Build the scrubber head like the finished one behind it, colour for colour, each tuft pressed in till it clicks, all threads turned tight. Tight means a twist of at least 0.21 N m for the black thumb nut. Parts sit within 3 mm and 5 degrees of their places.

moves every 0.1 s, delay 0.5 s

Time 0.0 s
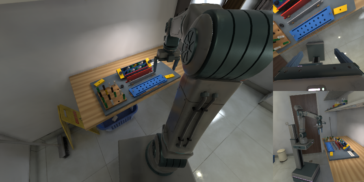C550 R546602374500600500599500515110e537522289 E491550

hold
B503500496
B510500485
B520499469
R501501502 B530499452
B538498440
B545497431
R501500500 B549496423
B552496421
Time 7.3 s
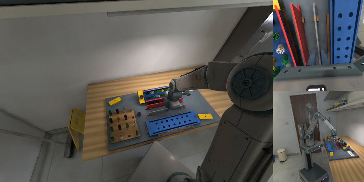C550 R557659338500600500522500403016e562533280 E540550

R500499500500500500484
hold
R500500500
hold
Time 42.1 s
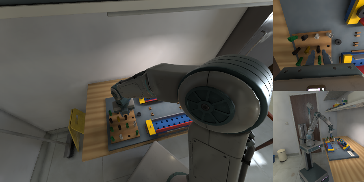C550 R486650321500600500597500524025e535533275 E540550

hold
R500500500500500500475
hold
hold
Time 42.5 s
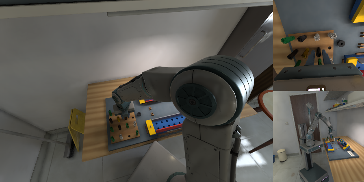C550 R486654322500600500597500523025e534534278 E540550

hold
R500498499
R500491499
R503482500
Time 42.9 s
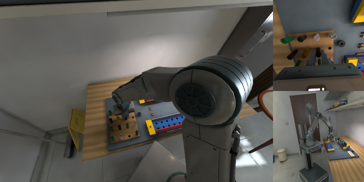C550 R486654322500600500597500523016e534535278 E540550

R513479501
R527481501
R543485501
R554487502
R559489502
R560490502
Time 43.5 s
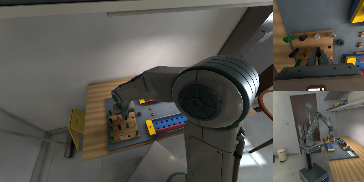C550 R488648322500600500597500523016e536532275 E540550

R560491502
R561492502
R561492503
R560493503
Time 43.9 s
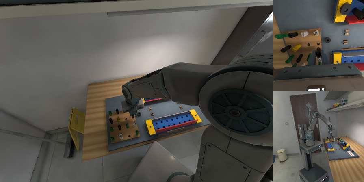C550 R504643322499600500597501523016e546527267 E540550

R560493503
R561494502
R561495502
R561496502
